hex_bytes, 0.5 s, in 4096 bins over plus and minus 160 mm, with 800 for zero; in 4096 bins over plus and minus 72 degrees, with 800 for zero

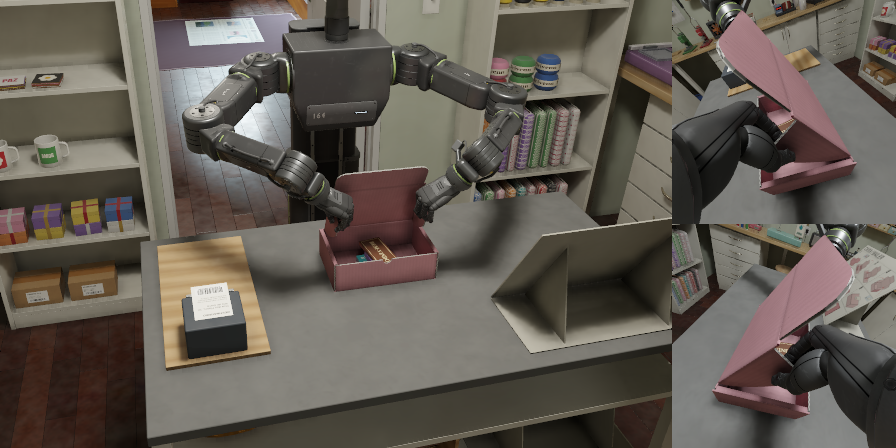R 12 823 1368, -6 92 39, 100 6 3, 0, tips 12 31 105, 17 40 104, 3 45 106, -12 43 103, -23 40 92. L 217 825 1414, -11 92 38, 92 -6 40, 0, tips 10 -31 104, 15 -40 104, 3 -43 106, -10 -38 102, -23 -40 92. Base. Camera 975, 1 52 85, 100 -1 0

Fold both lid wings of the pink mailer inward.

80F7F67F57FE7F5801FFF7F87BC82680B81280B8058017FD7FB8188108008008008108097F48007FA7FCFEE7F18468217FC7E480E7F97F4800800800800800800800800800800
